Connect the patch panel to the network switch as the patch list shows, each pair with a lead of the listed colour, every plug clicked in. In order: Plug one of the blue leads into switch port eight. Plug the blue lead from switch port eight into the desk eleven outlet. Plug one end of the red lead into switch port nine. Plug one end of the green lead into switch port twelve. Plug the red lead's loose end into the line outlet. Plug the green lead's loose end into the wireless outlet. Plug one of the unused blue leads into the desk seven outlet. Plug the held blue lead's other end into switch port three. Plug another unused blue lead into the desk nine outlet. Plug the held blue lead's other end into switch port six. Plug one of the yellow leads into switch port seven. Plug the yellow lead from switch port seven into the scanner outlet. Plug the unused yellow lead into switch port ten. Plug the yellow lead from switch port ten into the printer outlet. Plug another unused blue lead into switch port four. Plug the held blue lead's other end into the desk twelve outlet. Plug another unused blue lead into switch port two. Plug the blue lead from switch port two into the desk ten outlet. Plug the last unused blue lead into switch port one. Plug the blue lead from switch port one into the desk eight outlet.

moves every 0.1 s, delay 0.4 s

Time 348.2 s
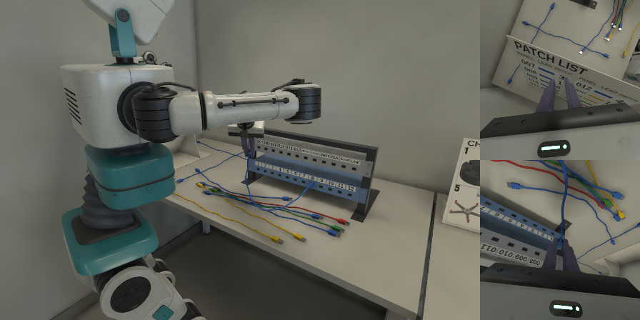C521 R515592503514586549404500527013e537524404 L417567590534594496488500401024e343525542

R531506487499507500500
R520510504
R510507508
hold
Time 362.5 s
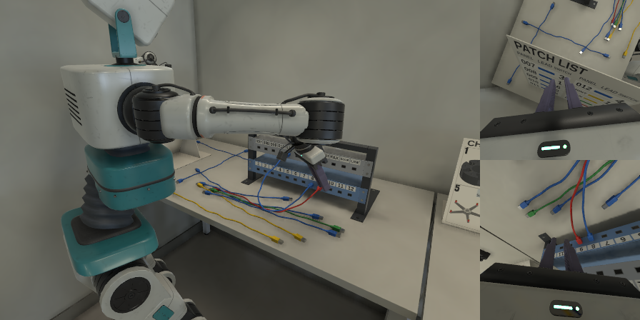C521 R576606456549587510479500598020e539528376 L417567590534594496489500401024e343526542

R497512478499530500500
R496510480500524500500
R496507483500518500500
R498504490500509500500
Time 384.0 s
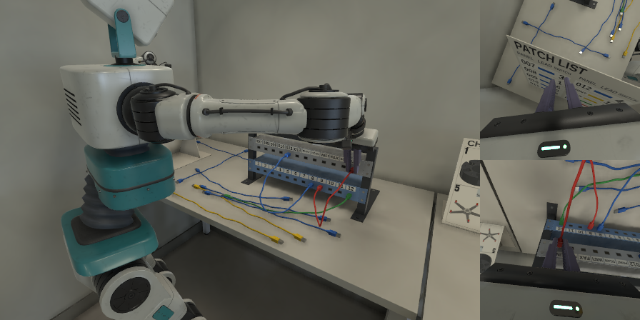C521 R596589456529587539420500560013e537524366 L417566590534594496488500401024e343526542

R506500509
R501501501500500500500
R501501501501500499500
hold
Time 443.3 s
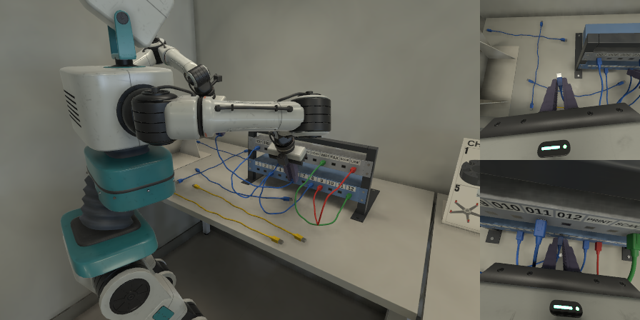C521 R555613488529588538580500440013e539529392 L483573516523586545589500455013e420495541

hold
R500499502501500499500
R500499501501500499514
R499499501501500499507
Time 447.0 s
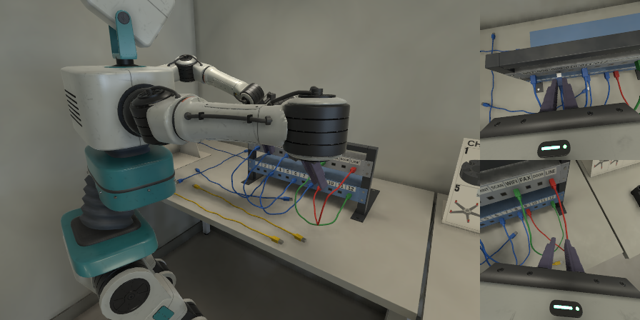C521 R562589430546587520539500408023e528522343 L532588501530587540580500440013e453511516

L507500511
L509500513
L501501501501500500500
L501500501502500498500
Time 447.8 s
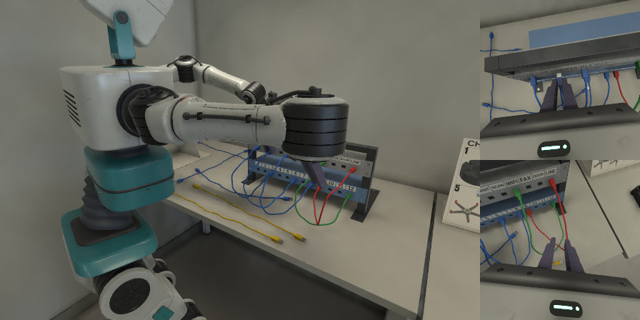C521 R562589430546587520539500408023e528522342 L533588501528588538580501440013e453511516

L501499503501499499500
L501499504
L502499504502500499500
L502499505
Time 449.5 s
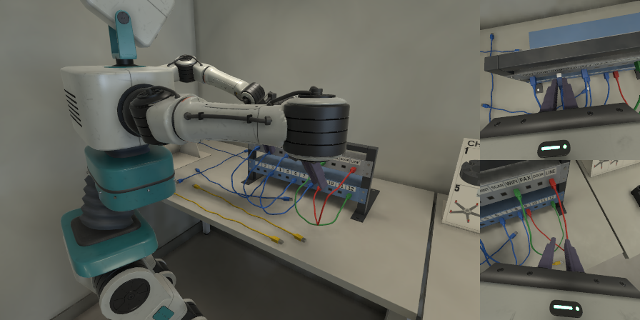C521 R562589430546587520539500408023e528522343 L533588501529587539580500440013e453511516

L502501505
L502502505
L501501506
hold
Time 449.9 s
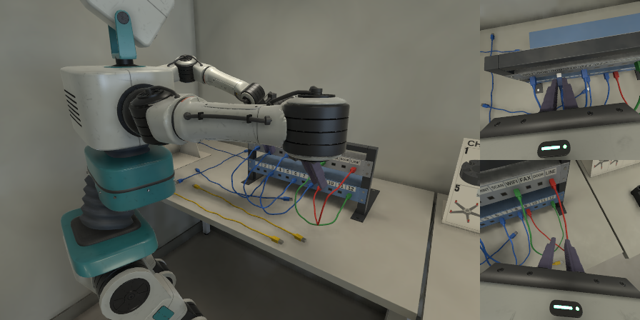C521 R562589430546587520539500408023e528522343 L533588501529587540580500440013e453511516

L500501506
L500500506
L500498506
hold
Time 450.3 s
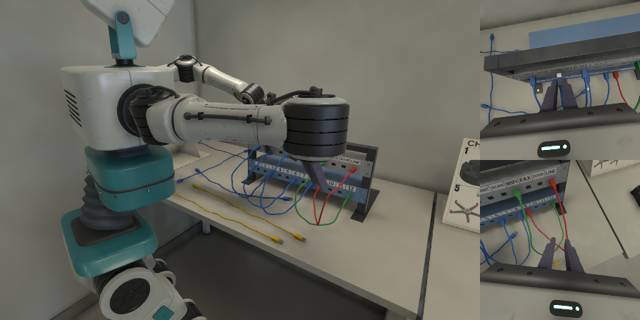C521 R562589430546587520539500408023e528522342 L533588501530587539580500439013e453511517

L502498504
hold
L502499503
L503499504
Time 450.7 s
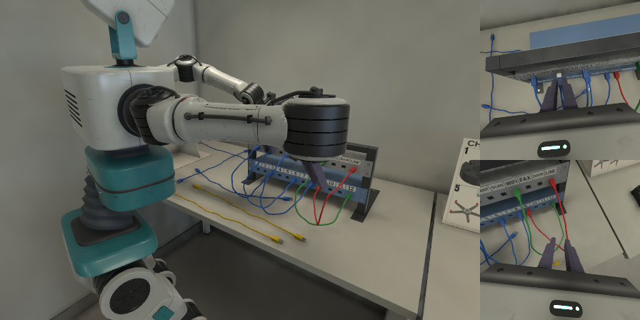C521 R562589430546587520539500408023e528522342 L533588502530587540580500440013e453511517

L503499504
L503499504500500500500
L503499505
L504500506
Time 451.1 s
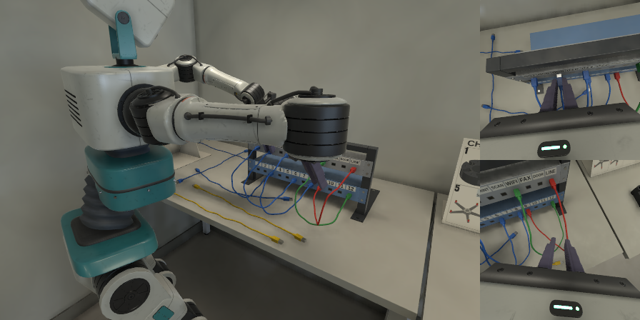C521 R562589430546587520539500408023e528522343 L533588503530587540580500440013e453511517

L504500507501499499500
L504500507
L505500507
L505500508501499500500
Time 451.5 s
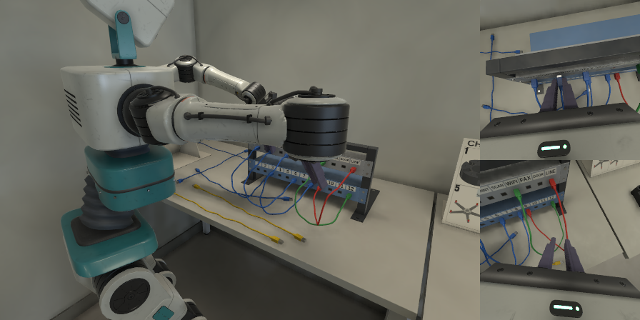C521 R562589430546587520539500408023e528522343 L534588503529587539580500440013e453511517

L504500508
L503500507
L503500507500499500500
L504500508
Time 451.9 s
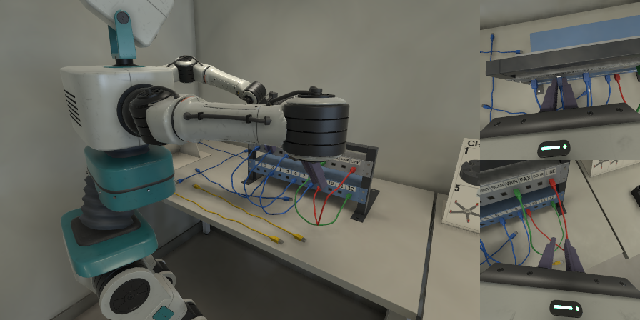C521 R562589430546587520539500408023e528522342 L534588504528588539580500441013e453512517

hold
L504501509501500499500
hold
L501501501500500500500
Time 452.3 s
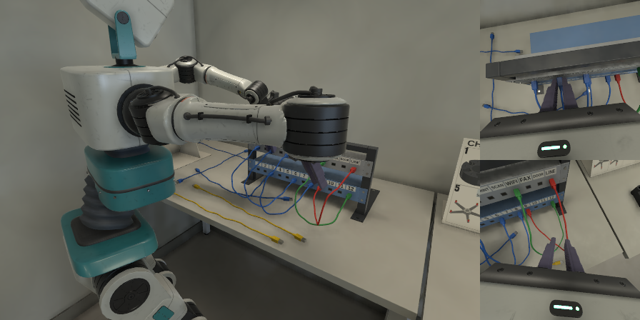C521 R562589430546587520539500408023e528522342 L534587504527589537581501441013e453512517

hold
hold
hold
hold
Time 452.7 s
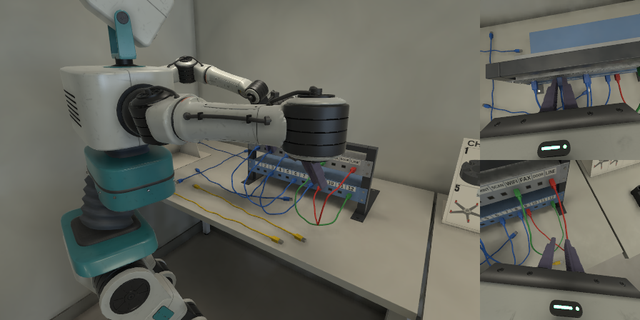C521 R562588430546587520539500408023e528522342 L534587504527589537580501441013e453512517

L500501500
L500501499500500499514
L500501499500500500507
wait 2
R499502500 L499498499
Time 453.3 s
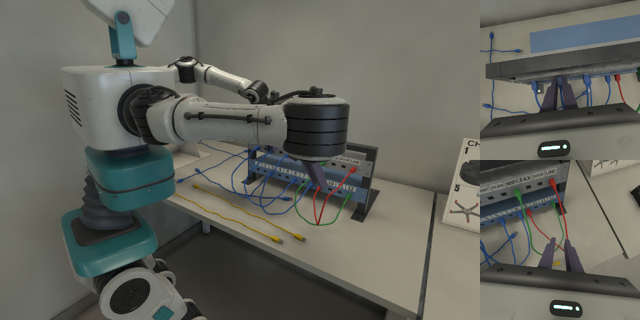C521 R562589430546587520539500408023e528522343 L534587504527589537581501441013e453512517

R494511498500503500500 L497486498
R489522495500507500500 L493474498500499499500
R488525493500518500500 L475473501500495499500
R489524493500528500500 L455478507500491500500
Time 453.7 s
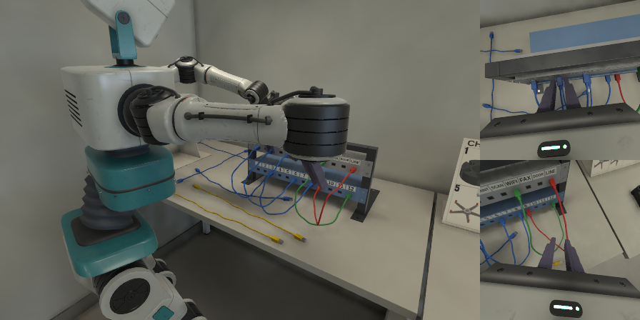C521 R562589430546587520539500408023e528522343 L534588504527589537581501441020e453512517

R490521493500533500500 L446486519500487500500
R490519492500534500500 L445494529500484501500
R490518492500534500500e513507538 L447498536501482501500
R489518492500534500500e510506536 L449499540501480501500
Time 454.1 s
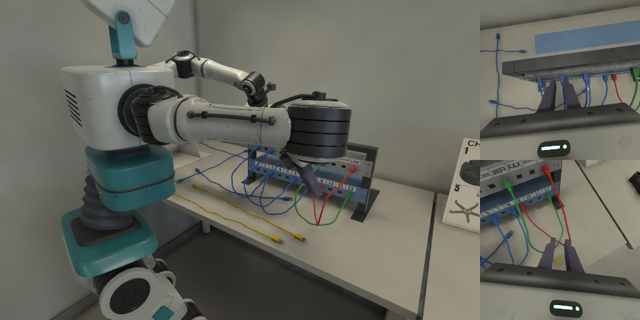C521 R558597428548587513526500403023e530524346 L529579503527589538582500443020e450506519

R488519492500533500500 L449500542501479501500
R487519493500531500500 L450500543501479501503
R488517495500524500500 L450499542501478501500e465497520
R490514495500517500500 L450500542501478501500e463497518
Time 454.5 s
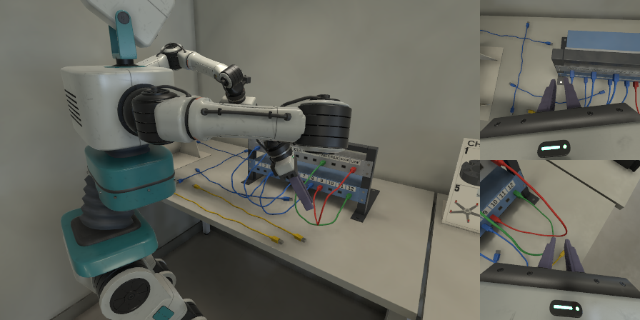C521 R554605425548587488475500403023e537527363 L506575515518588544593499463020e437500532

R494508497500509500500 L451500541502480501500
R498503499 L451500541502481501500
L452499540501484501500
L455499537501487501500
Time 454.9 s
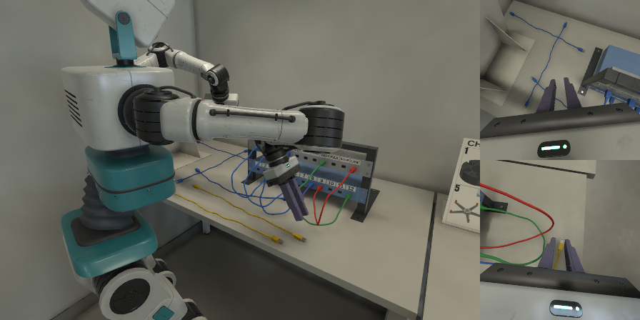C521 R548614422538587467435500424023e539532374 L484574533504588548600499494023e421499542

L465499529501490501500
L476499521501494501500
L488500511501497500500
L496500503500499500500
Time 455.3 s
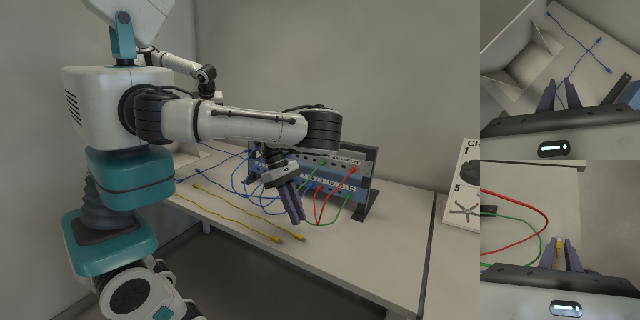C521 R547616421535586464429500429023e539533376 L463574551490587548598499521023e402501550

hold
hold
R499508501
R499517502500501500500
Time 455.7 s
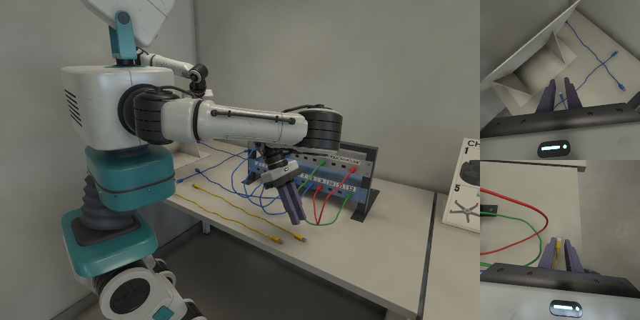C521 R547616421535587464429500429023e539533376 L451574561485587548595499531023e391503552

R499523503
R498525502500501500500
R498522501
R500517501
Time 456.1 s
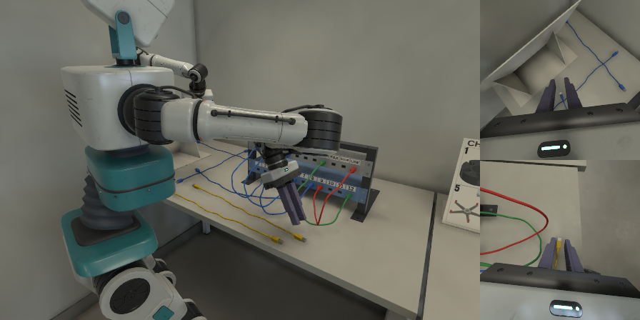C521 R547617421535587465429500429023e539534376 L451574561485587548595500531023e391503552

R500509500
R500503500
hold
R500500500500500500477
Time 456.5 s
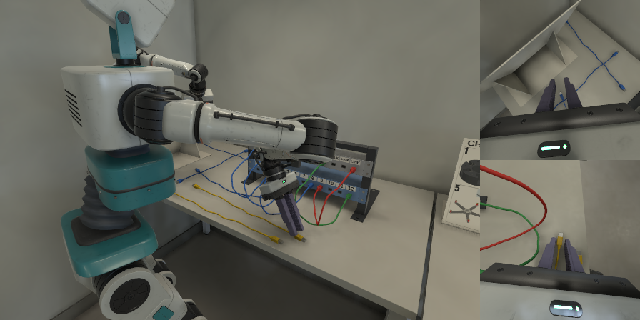C521 R546627422535586463428499430023e538539380 L451574561485587548595500531023e391503552

hold
hold
hold
hold
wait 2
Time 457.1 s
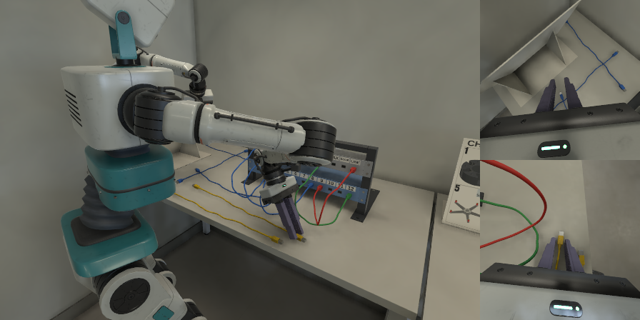C521 R546630422535586464428500430023e538540380 L451574561485587548595500531023e391503552

hold
R500485501
R501468502500499500500
R501453503500495500500
R502443504500489500500
R503438505500480500500
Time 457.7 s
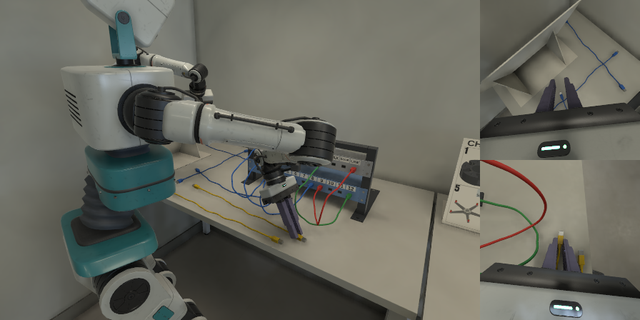C521 R546630422535586464428500430013e538540380 L451574561485587548595500531023e391503552

R503439507499474500500 L500500500
R504442514499470500500
R505447523499467500500
R507460536499467500500e497478498
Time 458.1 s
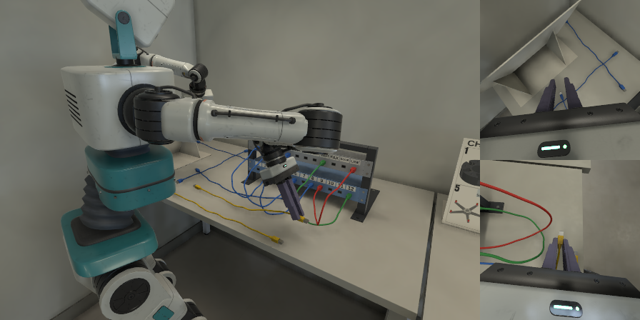C521 R547610424538587468435501424013e539531375 L451574561484587548595500531023e391503552

R508474546499467500500 Le501497499
R509488554500466500500
R508499556501466500500
R508514554501466500500
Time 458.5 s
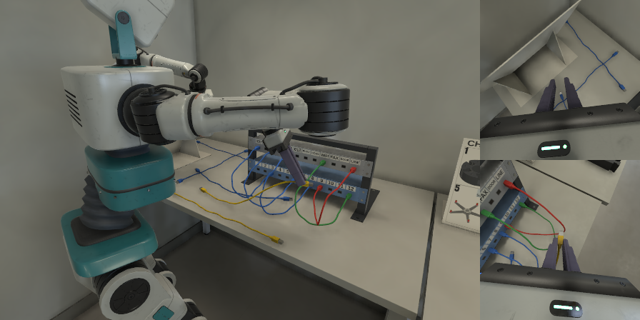C521 R548584430548587488475500403013e537520367 L451574561484587548595500531023e391503552

R508526551501466500500
R507542540501467500500
R505554529501469500500
R504559520501475500500
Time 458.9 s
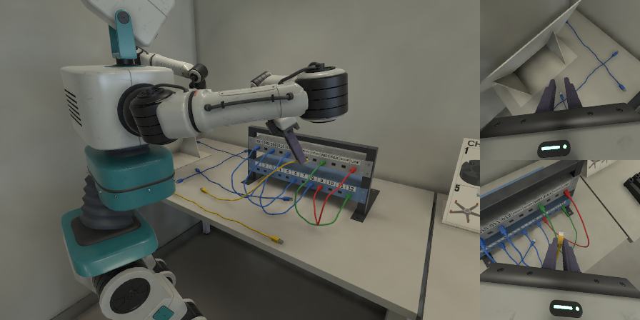C521 R552578453548587512526499403013e538515372 L451574561484587548595500531023e391502552

R505557514501482500500
R507543513501490500500
R509527513
R506513508
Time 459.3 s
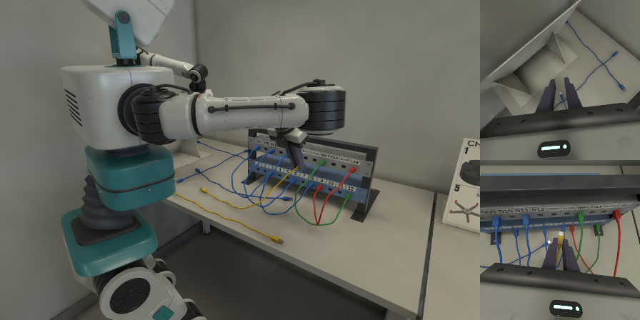C521 R555594471536587533569499427013e539524375 L451574561485587548595500531023e391502552

R502505503
hold
hold
hold
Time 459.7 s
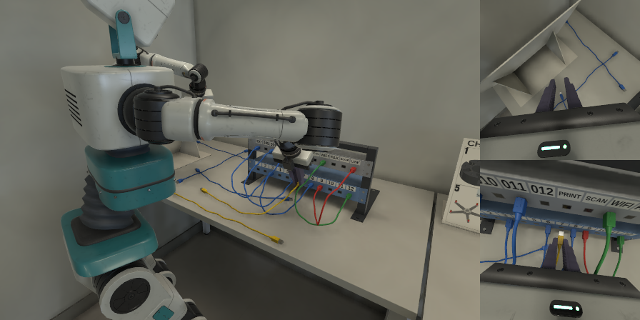C521 R558613478530587540580500440013e539532379 L451574561485587548595500531023e391502552

R501500500
R502500503
R502500505
R503500505
R503500504
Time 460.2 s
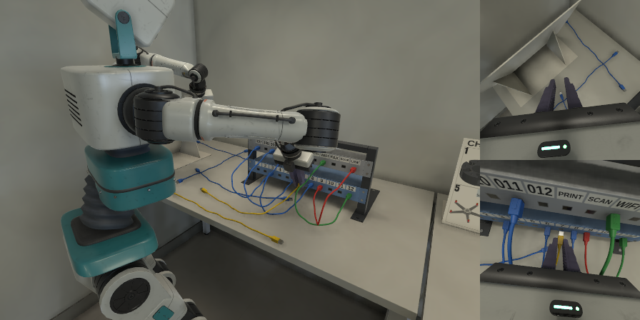C521 R559614478530587540580500440013e539533380 L451574561485587548595500531023e391502552

R503500504
R504499505
R505499506
R505499506
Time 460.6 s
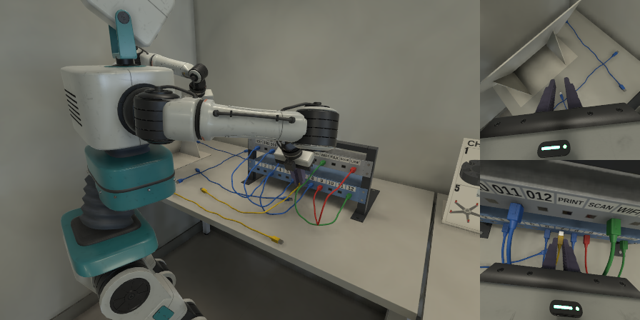C521 R560614480529587540580500440013e539533381 L451574561485587548595500531023e391502552

R505499506
R506499507
R506499508
R506500507
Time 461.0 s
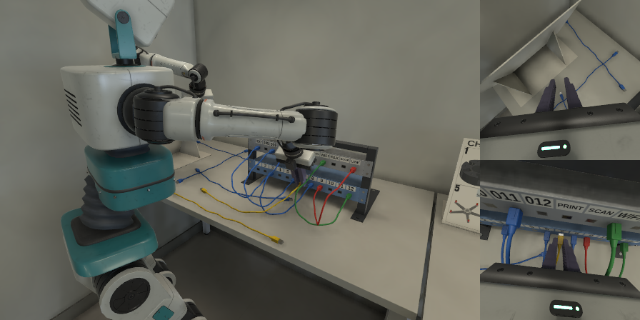C521 R561614481529587539580500440013e539533383 L451574561485587548595500531023e391502552

R506500507
R507500508
R501501501500500500500
R501501501501500499500
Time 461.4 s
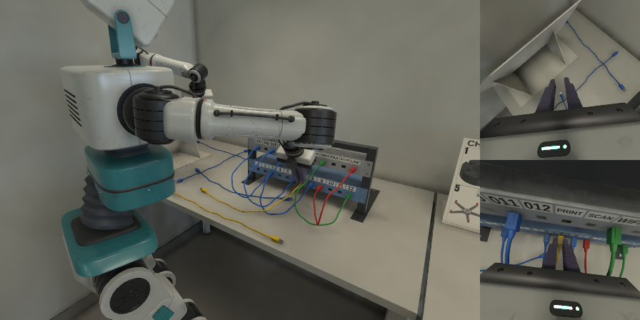C521 R561614482529588539580500440013e539533384 L451574561485587548595500531023e391502552

hold
hold
hold
hold
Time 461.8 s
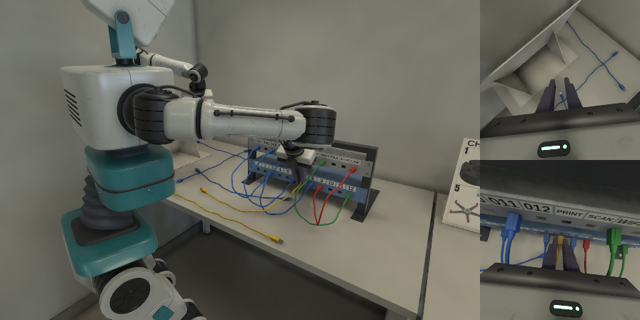C521 R561614482529588538580500440013e539533385 L451574561485587548595500531023e391502552

R501500501502500499500
R500500500502500499515
R500499500501500499507
R500499500500500500500
hold
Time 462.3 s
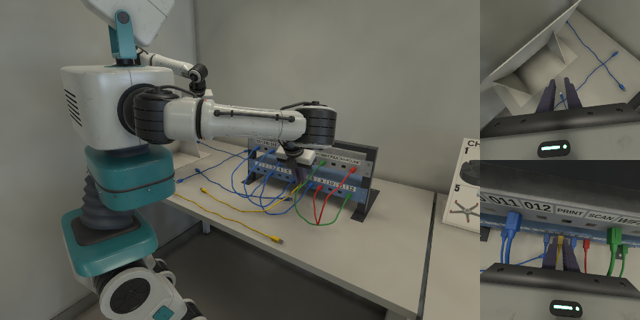C521 R561614482529587539580500440013e539533384 L451574561485587548595500531023e391502552

hold
hold
R500498500
R500486500
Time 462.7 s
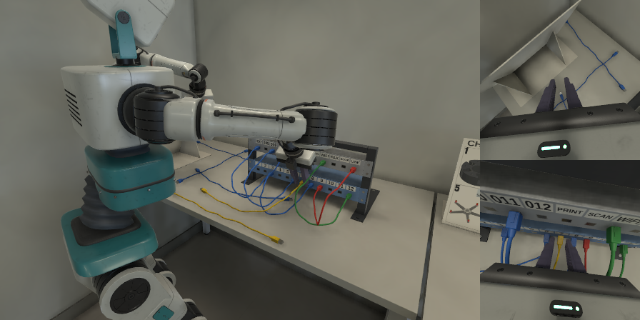C521 R562614482530587540580500440021e539534384 L451574561485587548595500531023e391502552

R500471500
R499456499
R497446496
R492442494
R484446491500498500500
